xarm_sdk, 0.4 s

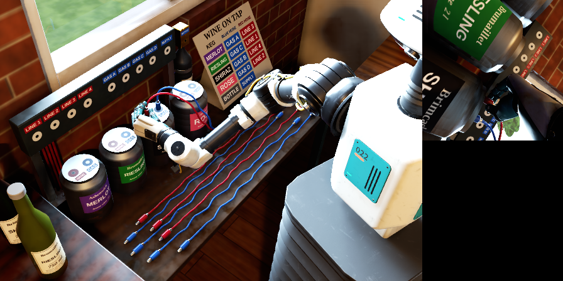R 209 -694 220, -44 -90 -3, 89 -45 5, 8, tips 15 33 124, 20 58 126, 6 55 127, -14 49 122, -27 49 110. Base. Camera 608 303 1187, -38 -58 -72, -85 53 1
arm.set_servo_cartesian([208.6, -693.8, 219.9, 123.5, 86.6, 7.0])
arm.set_gripper_position(71)
arm.move_thumb(15.4, 33.4, 124.2)
arm.move_index(20.2, 57.5, 126.4)
arm.move_middle(6.2, 55.3, 126.9)
arm.move_ring(-13.5, 49.4, 122.4)
arm.move_little(-27.3, 49.1, 109.5)
base.move(0.0, 0.0, 0.0)

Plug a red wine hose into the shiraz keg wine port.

arm.set_servo_cartesian([207.8, -693.5, 212.0, 122.7, 85.9, 6.2])
arm.set_gripper_position(0)
arm.move_thumb(20.2, 72.8, 104.1)
arm.move_index(19.3, 33.8, 115.5)
arm.move_middle(5.2, 40.2, 119.3)
arm.move_ring(-12.9, 47.0, 121.3)
arm.move_little(-27.1, 49.0, 109.5)
base.move(0.1, 0.1, 0.0)
